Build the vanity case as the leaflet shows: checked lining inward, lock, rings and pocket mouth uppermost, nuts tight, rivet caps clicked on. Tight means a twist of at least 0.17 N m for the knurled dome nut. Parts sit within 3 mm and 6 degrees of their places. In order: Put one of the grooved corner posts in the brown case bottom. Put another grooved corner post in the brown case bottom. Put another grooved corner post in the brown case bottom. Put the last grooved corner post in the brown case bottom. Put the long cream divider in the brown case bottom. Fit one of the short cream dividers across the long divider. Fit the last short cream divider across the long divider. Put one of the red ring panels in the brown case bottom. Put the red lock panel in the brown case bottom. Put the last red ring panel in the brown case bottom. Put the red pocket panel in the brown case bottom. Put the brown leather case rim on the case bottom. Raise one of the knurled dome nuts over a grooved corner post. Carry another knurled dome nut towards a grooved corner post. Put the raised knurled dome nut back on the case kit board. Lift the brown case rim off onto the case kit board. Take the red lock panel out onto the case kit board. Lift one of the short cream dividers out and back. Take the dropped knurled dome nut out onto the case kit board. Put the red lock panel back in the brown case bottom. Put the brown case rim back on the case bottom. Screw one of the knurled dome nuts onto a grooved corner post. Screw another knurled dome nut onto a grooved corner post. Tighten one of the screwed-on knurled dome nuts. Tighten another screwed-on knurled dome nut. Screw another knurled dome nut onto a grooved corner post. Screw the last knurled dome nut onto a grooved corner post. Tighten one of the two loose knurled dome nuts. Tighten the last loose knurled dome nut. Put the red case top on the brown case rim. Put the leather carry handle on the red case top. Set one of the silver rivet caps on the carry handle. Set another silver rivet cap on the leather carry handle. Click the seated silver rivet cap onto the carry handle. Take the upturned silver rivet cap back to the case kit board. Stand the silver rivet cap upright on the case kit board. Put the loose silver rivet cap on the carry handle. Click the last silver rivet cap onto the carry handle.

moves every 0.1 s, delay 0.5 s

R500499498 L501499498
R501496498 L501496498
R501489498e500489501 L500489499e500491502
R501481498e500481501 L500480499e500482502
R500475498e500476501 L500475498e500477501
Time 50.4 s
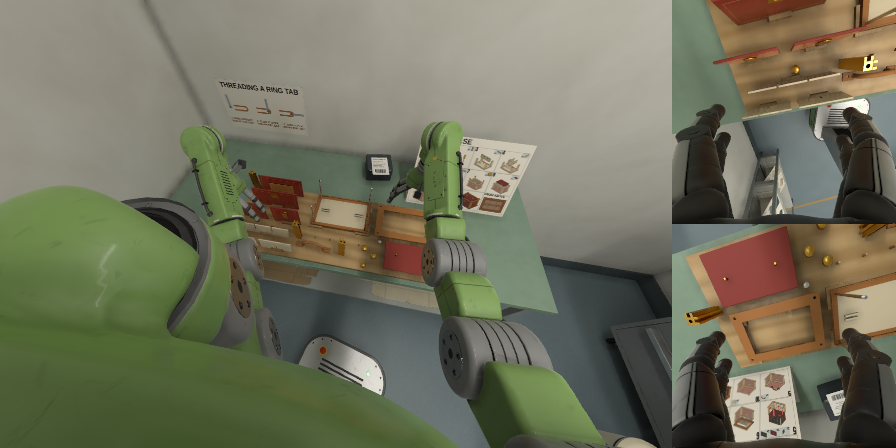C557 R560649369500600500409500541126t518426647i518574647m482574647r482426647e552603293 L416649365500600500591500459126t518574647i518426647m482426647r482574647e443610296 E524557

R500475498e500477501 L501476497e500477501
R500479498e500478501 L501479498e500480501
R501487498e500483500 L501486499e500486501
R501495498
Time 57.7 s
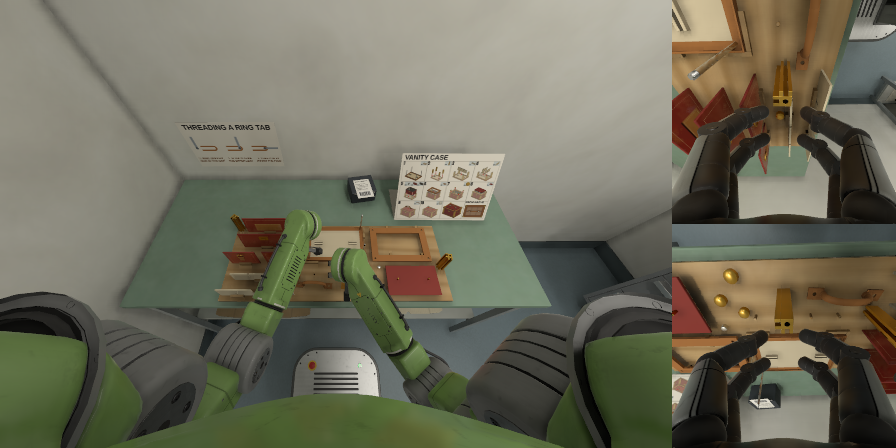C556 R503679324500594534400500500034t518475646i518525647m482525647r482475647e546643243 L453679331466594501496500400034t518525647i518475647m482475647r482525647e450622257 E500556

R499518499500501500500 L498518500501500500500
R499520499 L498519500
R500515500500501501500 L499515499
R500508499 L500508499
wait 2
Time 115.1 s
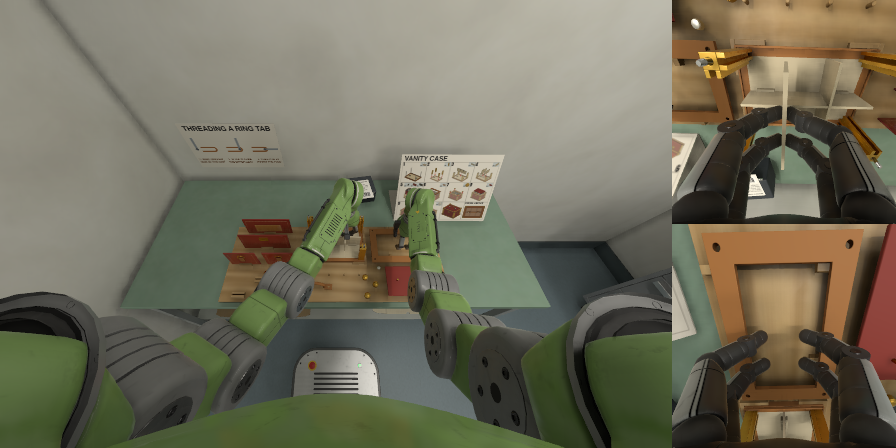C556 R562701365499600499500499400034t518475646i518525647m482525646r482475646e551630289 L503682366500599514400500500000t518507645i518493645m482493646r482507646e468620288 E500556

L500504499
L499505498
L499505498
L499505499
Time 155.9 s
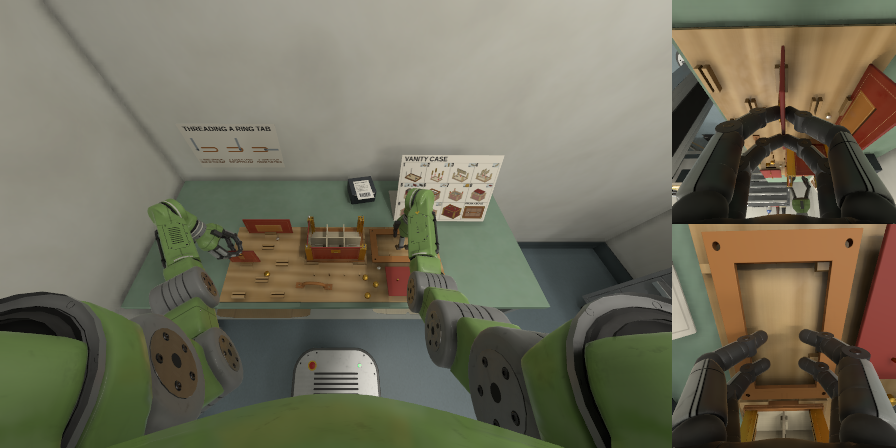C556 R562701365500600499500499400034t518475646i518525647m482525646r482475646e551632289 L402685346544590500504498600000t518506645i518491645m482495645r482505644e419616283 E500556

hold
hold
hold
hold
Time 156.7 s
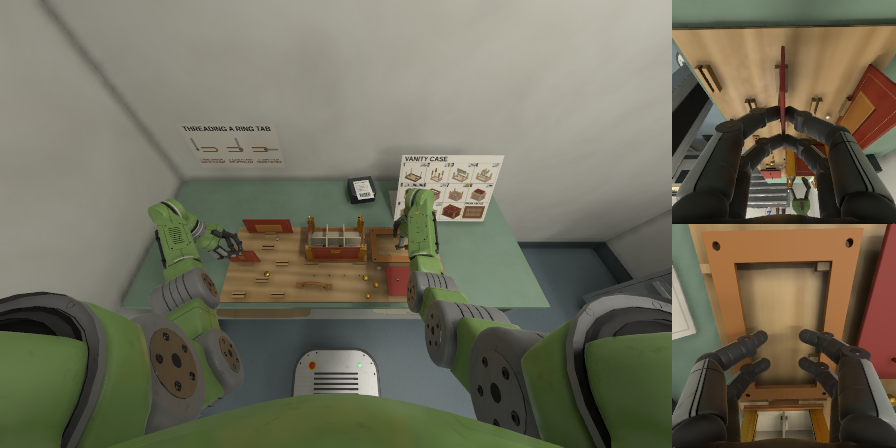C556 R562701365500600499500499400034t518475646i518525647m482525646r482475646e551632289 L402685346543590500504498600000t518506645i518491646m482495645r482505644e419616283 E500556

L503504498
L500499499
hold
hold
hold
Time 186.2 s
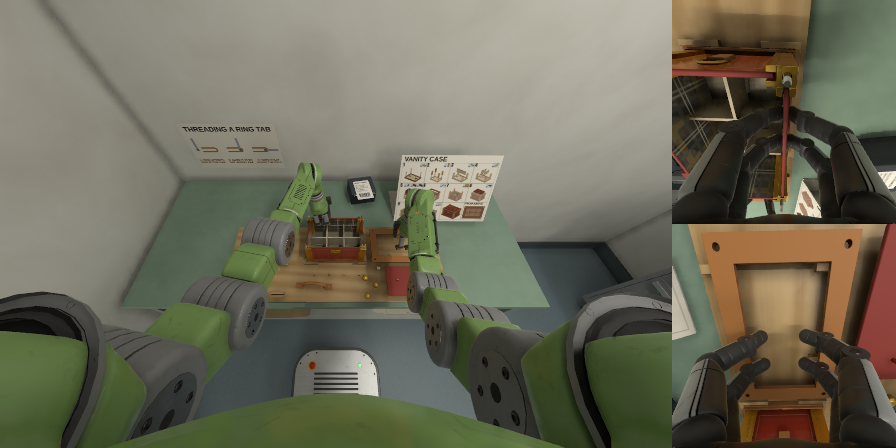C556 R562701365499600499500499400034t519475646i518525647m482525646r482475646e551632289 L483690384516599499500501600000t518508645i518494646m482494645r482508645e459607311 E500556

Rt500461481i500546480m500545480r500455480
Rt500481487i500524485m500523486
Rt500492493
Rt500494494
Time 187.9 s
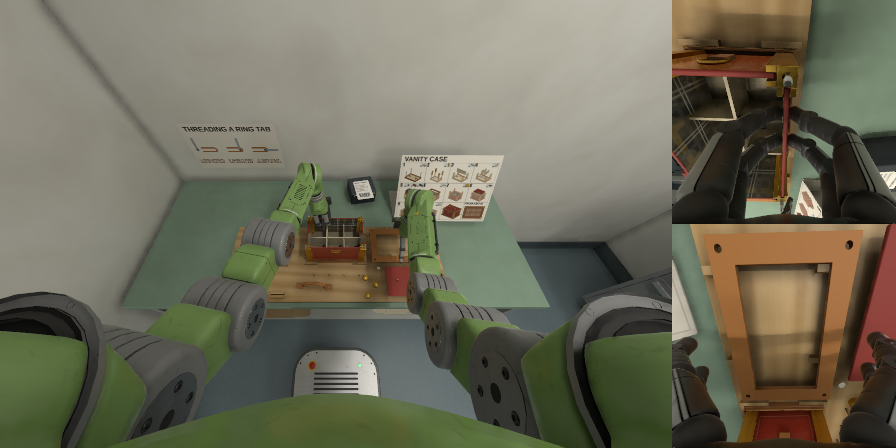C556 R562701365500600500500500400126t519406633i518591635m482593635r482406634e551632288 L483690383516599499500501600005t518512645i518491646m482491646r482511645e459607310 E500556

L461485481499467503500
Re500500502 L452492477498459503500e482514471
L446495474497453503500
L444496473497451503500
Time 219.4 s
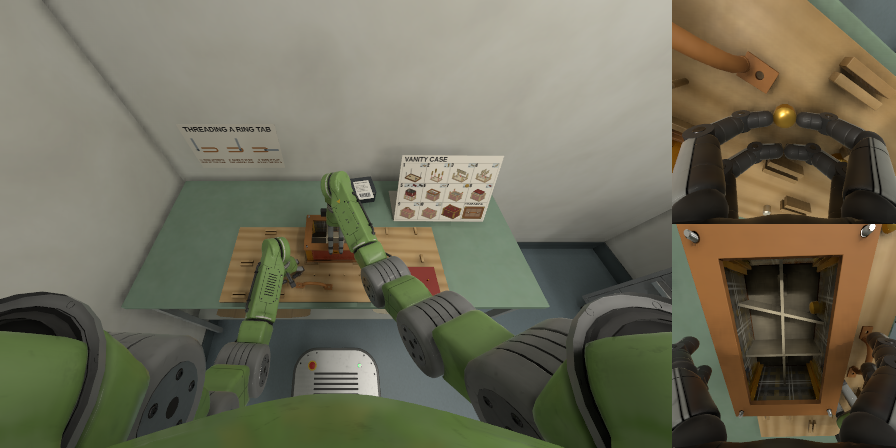C556 R495685366500600500499500400126t519406633i518591635m482594633r482408635e524625294 L447712333497600507412500453022t518519630i518481631m482491627r482509626e446639252 E500556

L493462513503549499500m500498501
Ri500499500 L494464512502547499500
L494466511502544499500
L495471508502537499500
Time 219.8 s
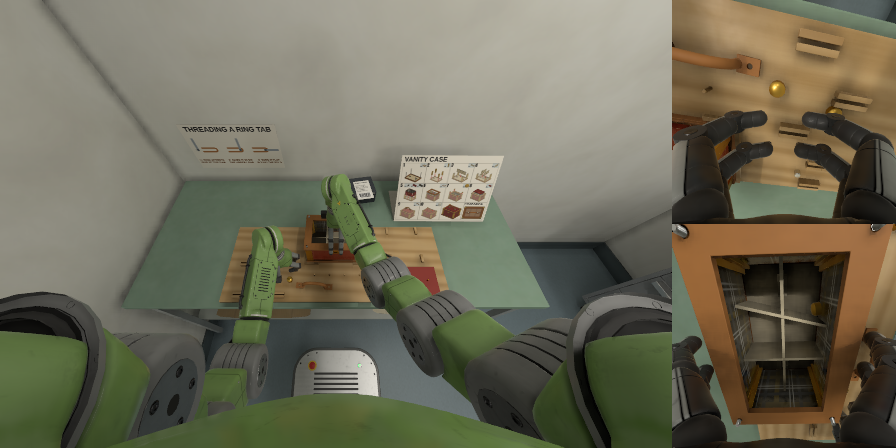C556 R495686366500600500499500400126t519407634i518592634m482592634r482408634e524625294 L445696337500599511400500502033t518525631i518475631m482478630r482522629e446635253 E500556

L496480505501525499500
Rt500507505i500495504m500494505r500506505 L499489502500514499500
Rt500511508i500495504m500489508r500511508 L500495500500506500500
Rt500505504m500490507
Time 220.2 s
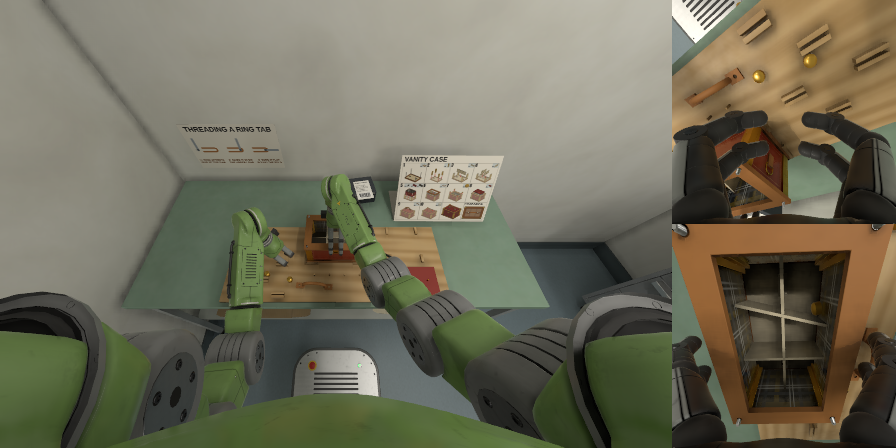C556 R495686366500600500499500400126t519407634i518593634m482593634r482407634e524625294 L443681342510599511425500566033t518525631i518476631m482476631r482524631e444630260 E500556

Rt500499499i500495503
Rt500505502i500493503m500491504r500508504
Rt500517507i500478509m500475509r500525509
Rt500527511i500461512m500457512r500544512
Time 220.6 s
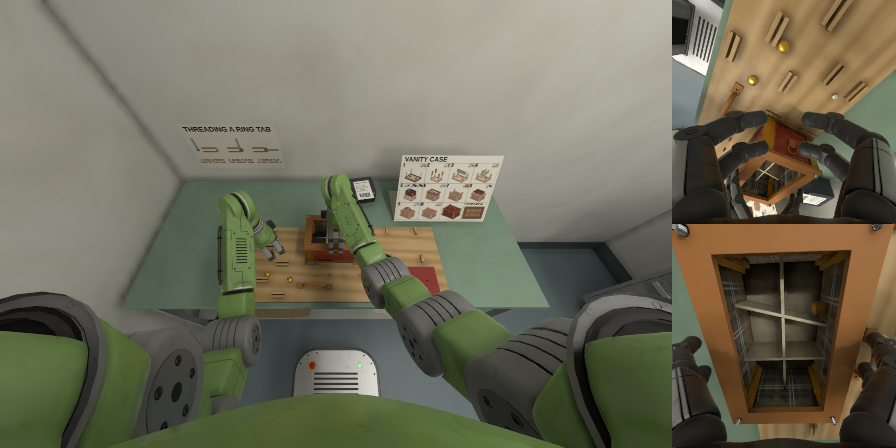C556 R495686366500600500499500400126t519410636i518591636m482591636r482409636e524625294 L441673344515598509450500587033t518525631i518476631m482476631r482524631e443627264 E500556

Rt500531510i500454511m500451511r500550511
Rm500451511
Rt500529509m500451511r500549511
Rm500450511
Ri500454511
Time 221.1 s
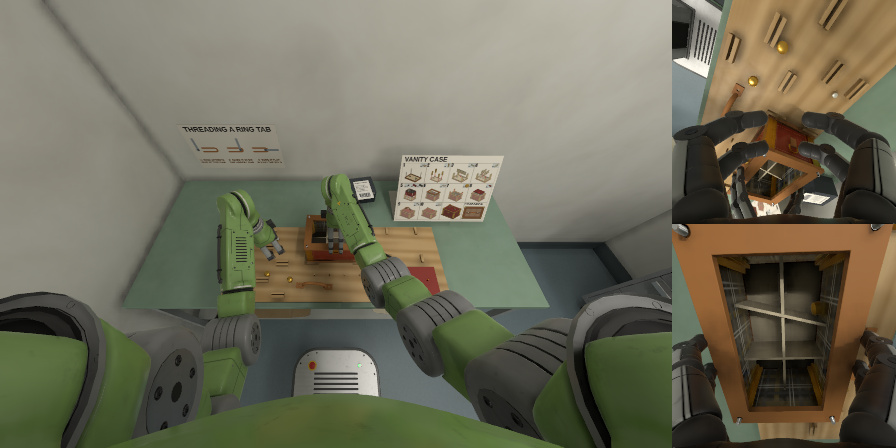C556 R495686367499600501499501400126t519414639i518586638m482586639r482414639e524625294 L441673344515599509450500587033t518525631i518476631m482476631r482524631e443627264 E500556

Rt500528509i500456511m500452511r500548511
Rt500527509i500457511m500453511r500547511 Lt500502502i500498502m500498502r500502502
Lt500512510i500488510m500488510r500513510
Lt500530517i500470517m500470517r500530517
Lt500540514i500462514m500462514r500538514
Lt500536506i500466507m500467507r500533507
Lt500522500i500477500m500477500r500522500
Lr500512499
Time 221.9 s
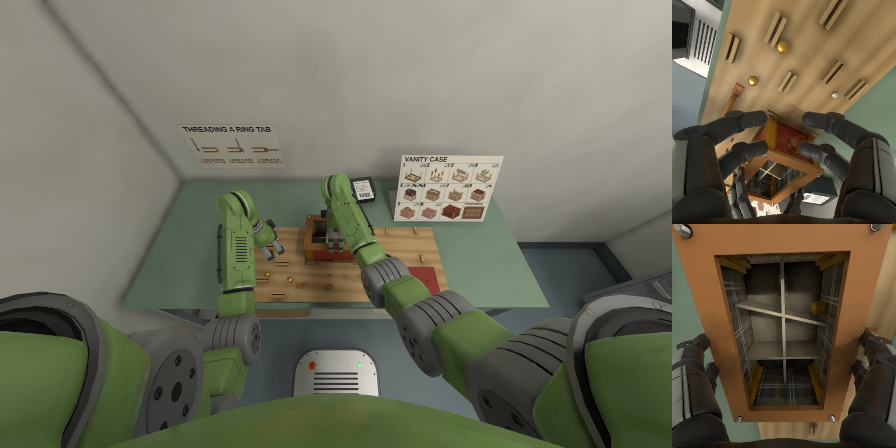C556 R495686367500600501499501400126t519415640i518586639m482586639r482415640e524625294 L441673345515599509450500587039t518528634i518473634m482473634r482527634e443627264 E500556

Lt500503499
hold
R501500498t500525508i500459511m500455511r500544511 Lt500494500i500505500m500506500r500494500
R501499498t500523508i500461511m500457511r500542511 Lt500488500i500511500m500511500r500488500
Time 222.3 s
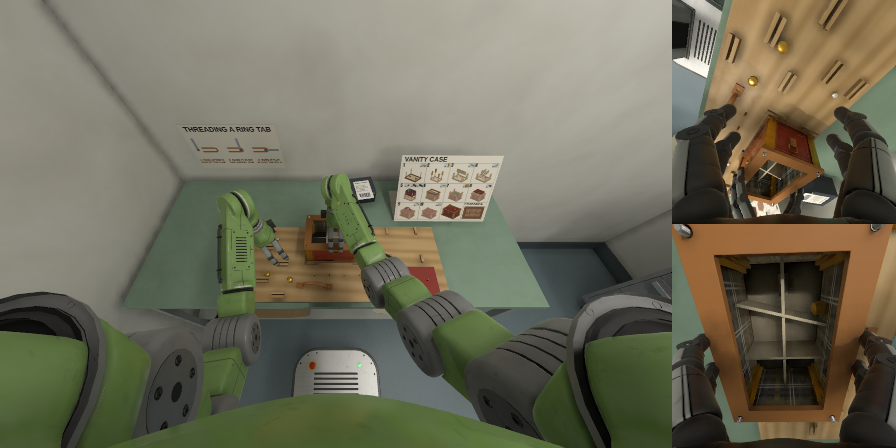C556 R495686367500600501499501400126t519415640i518586639m482586639r482415640e524625294 L441673345515599509450500587124t519571648i518431648m482432648r482568648e443627264 E500556

R501496499t500522508i500463511m500458511r500540511 Lt500488500i500511500m500511500
R501493499t500521508i500464511m500459512r500539511 Lt500491499i500510499m500510499r500490499
R501491499 L501499499t500494499i500510499m500510499r500490499
R501491498m500460512r500538511 Lt500495500i500511500m500511500r500489500
R500490498t500521508i500465511m500460511 Lt500495500i500512500m500512500r500488500
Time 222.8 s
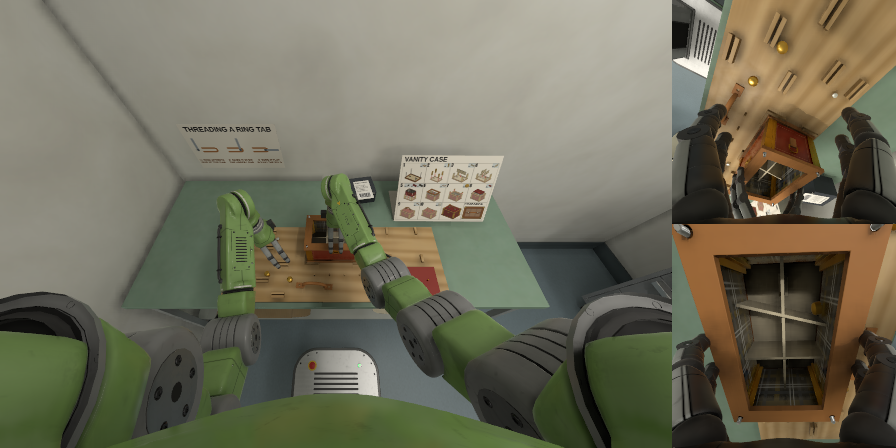C556 R495686366500600501499501400126t519415640i518586639m482586639r482415640e524625294 L441673344515599508450500587120t519568647i518432647m482432647r482568647e443627264 E500556

R500489499r500539511 Lt500494500i500512500m500512500r500488500
R509490499t500522508i500464510m500459511r500541511 L502499499t500492500i500512500m500512500r500488500
R525492499 L505500500500502499500t500492500i500512500m500512500r500488500
R543495498i500463511m500457511r500542511 L510500500501503499500t500491500i500512500m500512500r500488500
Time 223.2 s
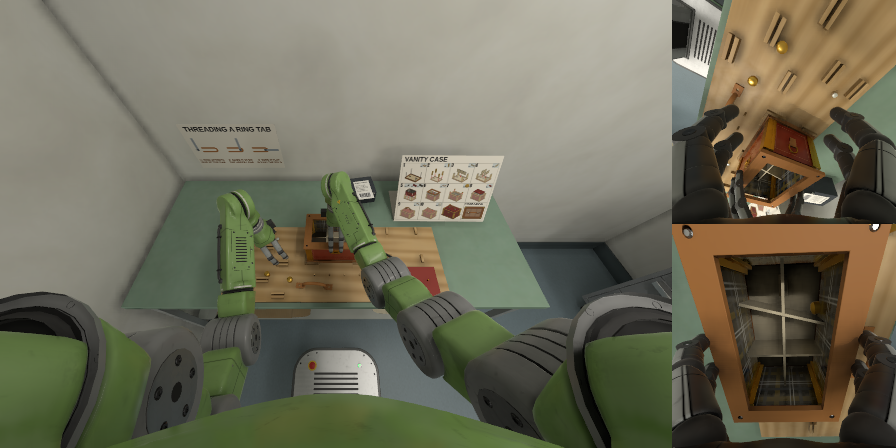C556 R495683366499600500499500400126t519415639i518585639m482585640r482414640e524625294 L441673344515599509450500587096t519557646i518445647m482445646r482555646e443627264 E500556

R556498498t500523508i500462511m500456511r500543511 L514500500501504500500t500491500i500512500m500512500r500488500
R563500498i500461511r500544511 L517500501501506500500t500491500i500512500m500512500r500488500
R564499498 L520500502500507499500t500490500i500512500m500512500r500488500
R564499498i500460511m500455511 L522501502500508498500t500488500i500512500m500512500r500488500
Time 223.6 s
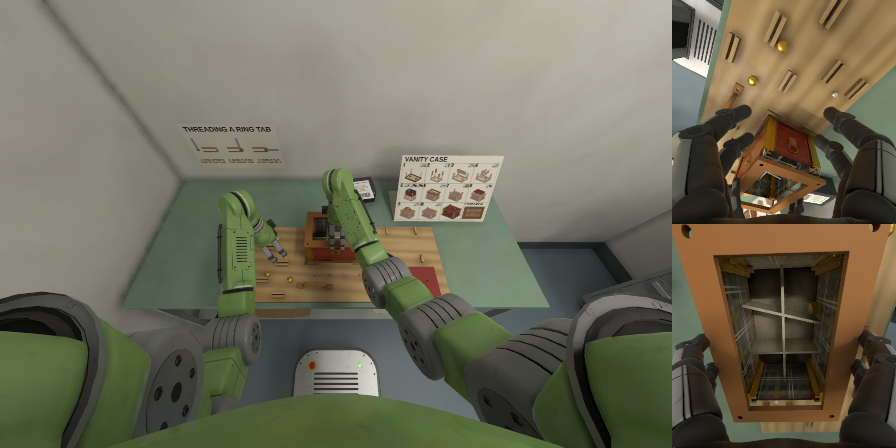C556 R498680366499600500499500400126t519414639i518585639m482585640r482414639e525625294 L442673345515598508450500587077t519550647i518457647m482457647r482543647e443627264 E500556

R563499499499500499500 L523501502501508498500t500488500i500505500m500505500r500495500
R557500498 L523501502501509499500t500488500i500505500m500505500r500495500
R547500498 L523502502501509499500t500488500i500504500m500504500r500496500
R536506498 L523502502501508498500t500497499i500507498m500507498r500493498
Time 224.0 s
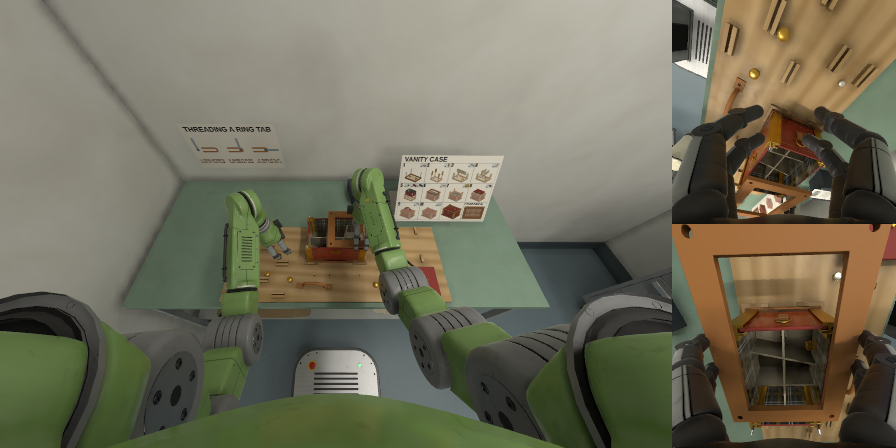C556 R525679366499600501499501400126t519415639i518585639m482585640r482414640e537629290 L448674346517598508458500591049t519538647i518473647m482473647r482527647e444627265 E500556

R526513499 L523501502501508498500t500490496i500520493m500520493r500480493
R518522499 L522501502500508498500t500497500i500501500m500501500r500499500
R514530499 L522502502500508498500t500492498i500508497m500508497r500492497
R513539498 L522503503501508498500t500503502i500491503m500490503r500510503
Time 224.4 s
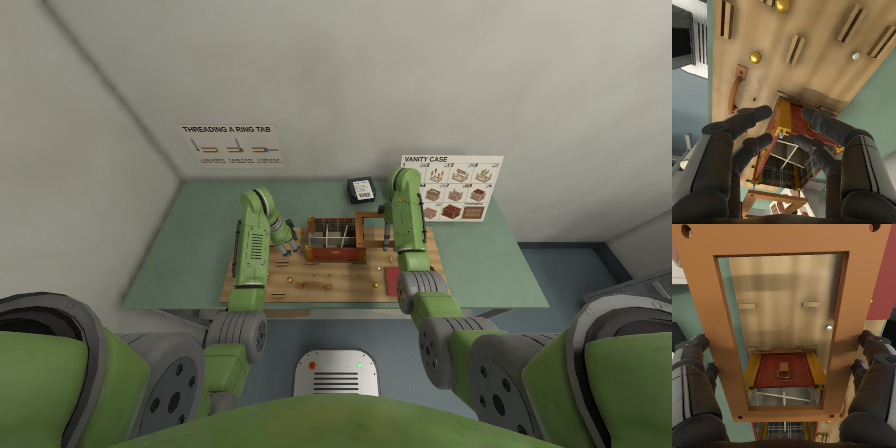C556 R546679365499600500500500400126t519415639i518585639m482585640r482414640e544630289 L457675347519598506469500595030t519525647i518479647m482479647r482520647e445627266 E500556

R513547498 L521504502501508498500t500501501i500493502m500493502r500507502
R511545499 L520505501500508499500
R506533499 L518505502500507499500t500500501
R502518499 L515504502501505499500
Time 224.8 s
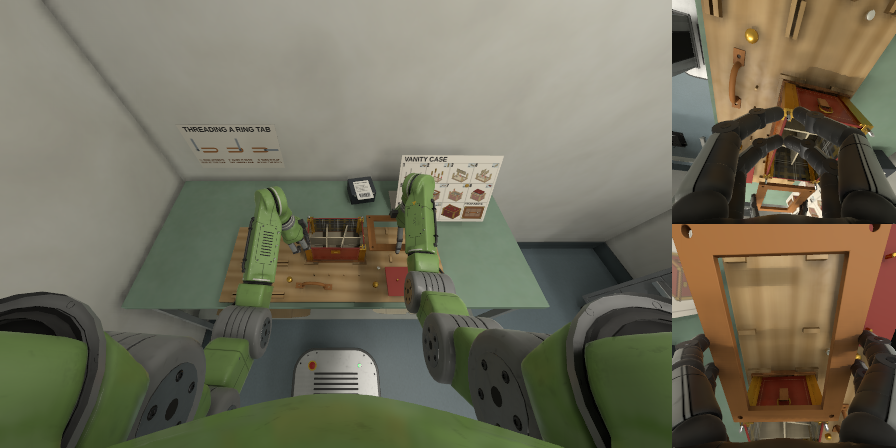C556 R558689365499600499500499400126t519415639i518585639m482585640r482414639e549631289 L468676348523597504482501598011t519516645i518489644m482489644r482511644e448627270 E500556

R500507498t500522508i500461511r500545511 L513504500501504499500
L510503500500504499500
L508503499500503499500
R499498500501499500500 L506502500501502499500
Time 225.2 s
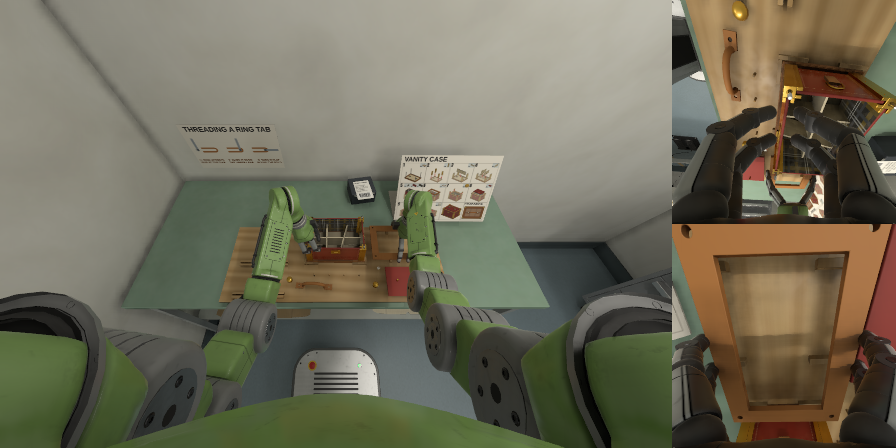C556 R562707365500600499500499400126t519415639i518585639m482585640r482414639e551631290 L477678349524597501493501600018t519517646i518483646m482483646r482517646e450627272 E500556

L504502500500502499500
hold
L500500499
hold
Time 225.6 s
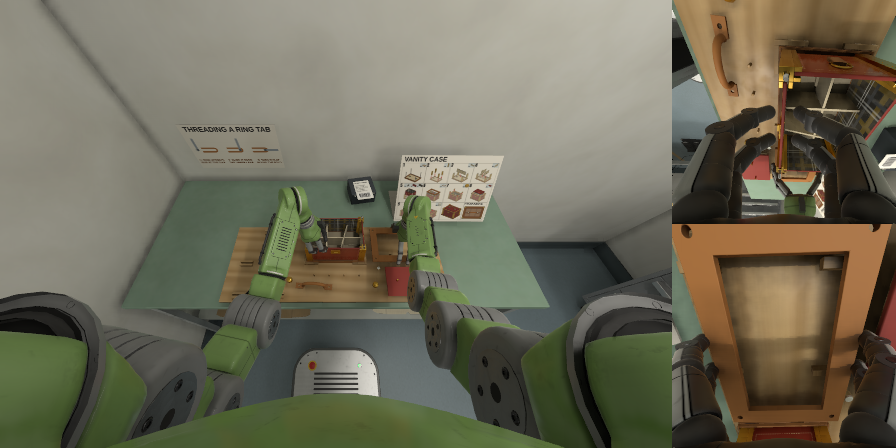C556 R563709365500600500499500400126t519415639i518585639m482585640r482414640e551631290 L481680350525597500498500600019t519517647i518483646m482483646r482517646e451627274 E500556

hold
hold
hold
R499499498 L499499499
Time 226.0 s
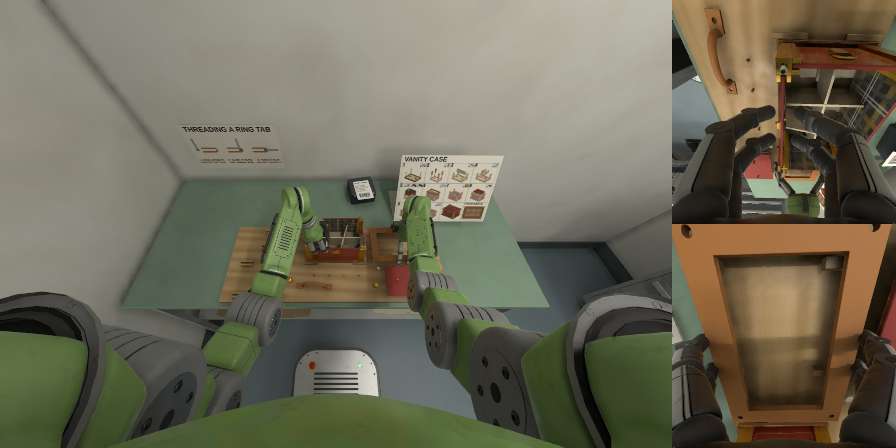C556 R562709365500600500500500400126t519415639i518585639m482585640r482414640e551632290 L483681350526597499501501600019t519517647i518483646m482483646r482517646e452627275 E500556

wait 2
L499499498
hold
L499501499501500500500
R499501499500501500500 L500507498
R499503499 L501514496501500501500
R499504498 L501517497
R499503498 L500517498501500500500
